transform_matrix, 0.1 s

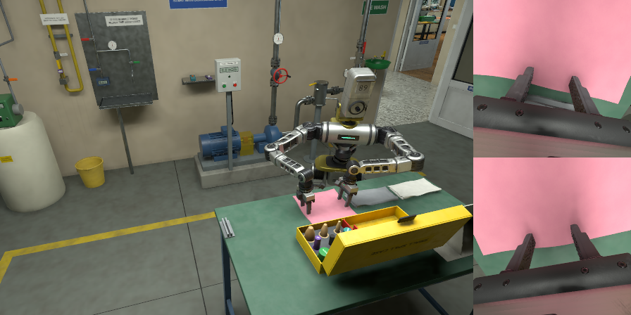R 479 -219 19, -5 10 -99, 90 44 0, 59. L 384 -20 18, 5 -9 -99, -90 -44 0, 59. Base. Camera 1784 -320 1037, -85 -17 -49, -19 98 -2
right matrix: -0.442 0.896 -0.050 0.479 0.890 0.445 0.096 -0.219 0.108 -0.002 -0.994 0.019; gripper: 0.059
left matrix: 0.439 -0.897 0.047 0.384 -0.892 -0.441 -0.094 -0.020 0.105 0.000 -0.994 0.018; gripper: 0.059
base: 0.000 0.000 0.000

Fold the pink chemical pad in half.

right matrix: -0.442 0.896 -0.050 0.479 0.890 0.445 0.097 -0.219 0.109 -0.002 -0.994 0.017
left matrix: 0.439 -0.897 0.046 0.384 -0.892 -0.441 -0.094 -0.020 0.105 0.000 -0.994 0.016
